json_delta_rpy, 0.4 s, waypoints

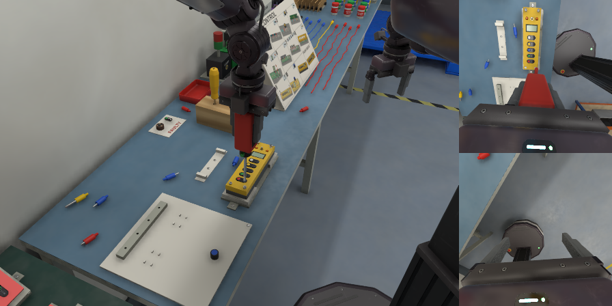R 403 -186 935, 0 0 -100, 0 -100 0, 110. L 279 294 999, 0 0 -100, -73 -68 0, 42. Base. Camera -353 550 1493, 74 -25 -63, -33 -94 -1

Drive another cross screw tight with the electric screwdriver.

{"right": {"position": {"x": -0.2, "y": -0.1, "z": -0.1}, "rotation": {"roll": 0.1, "pitch": 0.0, "yaw": 0.0}}, "left": {"position": {"x": 0.0, "y": 0.0, "z": -10.0}, "grip": 0.29}, "base": {"forward": 0.2, "left": -0.1, "turn_left": 0.0}}
